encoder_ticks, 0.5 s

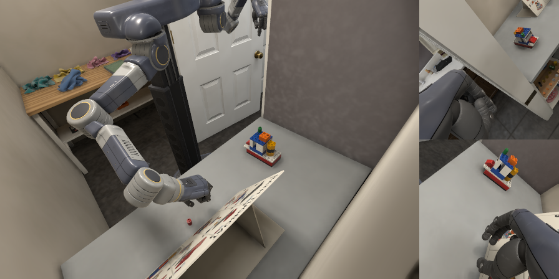R joints 89 73 -94 67 114 -82 -96, 379 -468 86, 0 1 -100, 35 94 1, 29, tips 15 25 124, 24 69 125, 6 69 125, -10 40 66, -21 39 60. L joints 99 77 -43 123 116 -100 -10, 282 300 349, 1 0 -100, -77 64 0, 0, tips 21 -44 80, 17 -48 125, 6 -43 75, -10 -41 66, -23 -38 59. Torso joints 656. Base. Camera 649 -700 651, -45 58 -67, 85 51 -13
3056,2881,977,2805,3348,1118,954,29,15,25,124,24,69,125,6,69,125,-10,40,66,-21,39,60,3178,2921,1562,3452,3363,912,1932,0,21,-44,80,17,-48,125,6,-43,75,-10,-41,66,-23,-38,59,656,0,0,2048

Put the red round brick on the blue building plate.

2987,2858,973,2597,3336,1058,762,29,15,25,124,24,69,125,6,69,125,-10,40,66,-21,39,59,3180,2921,1564,3452,3365,911,1932,0,22,-45,81,17,-48,125,6,-43,75,-10,-40,66,-23,-38,59,655,0,0,2048
